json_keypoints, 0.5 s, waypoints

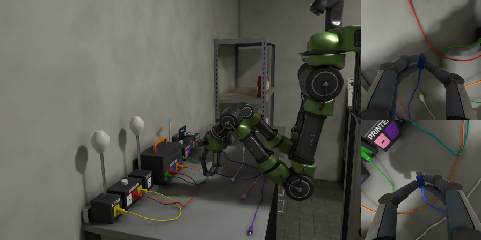R 518 -56 78, 39 -23 -89, -61 -79 -7, 9, tips 0 -12 144, 12 13 146, -12 15 145. L 469 284 87, 14 20 -97, 84 -54 1, 9, tips 0 14 144, 12 -12 146, -12 -12 146. Base. Camera 148 1360 526, 36 -91 -20, -93 -36 -4
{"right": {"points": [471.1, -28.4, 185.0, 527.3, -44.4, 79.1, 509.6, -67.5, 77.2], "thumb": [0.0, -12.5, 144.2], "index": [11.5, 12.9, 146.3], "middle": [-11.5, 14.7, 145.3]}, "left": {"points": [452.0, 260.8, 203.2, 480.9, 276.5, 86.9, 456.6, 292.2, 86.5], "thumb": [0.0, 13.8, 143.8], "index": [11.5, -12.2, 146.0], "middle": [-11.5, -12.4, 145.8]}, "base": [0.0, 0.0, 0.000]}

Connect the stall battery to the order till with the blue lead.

{"right": {"points": [491.0, 105.9, 167.6, 560.6, 91.4, 70.4, 552.9, 73.0, 69.7], "thumb": [0.0, 20.3, 123.3], "index": [11.5, -19.2, 127.2], "middle": [-11.5, -15.4, 128.3]}, "left": {"points": [441.7, 282.9, 199.5, 472.7, 306.4, 85.6, 456.8, 318.4, 85.5], "thumb": [0.0, -17.8, 126.2], "index": [11.5, 19.4, 127.1], "middle": [-11.5, 19.1, 126.9]}, "base": [-0.1, 0.1, 0.000]}
